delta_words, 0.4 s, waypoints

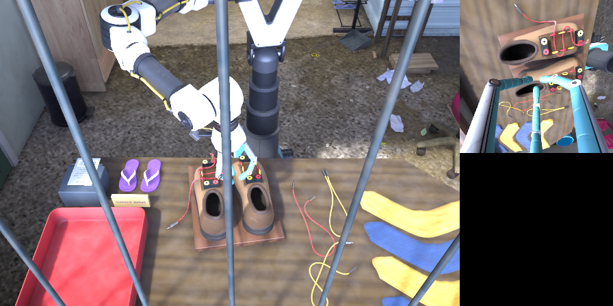R -2 842 719, 9 99 6, 58 -10 81, 18, tips 0 -16 200, 13 8 200, -13 8 200. Base. Camera 1835, -1 72 69, 100 2 0

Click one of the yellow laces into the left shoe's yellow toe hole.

R right 162 down 10 away 21 cw 19 tipleft 3 close 1t500501500i500500500m500500500 B500500500
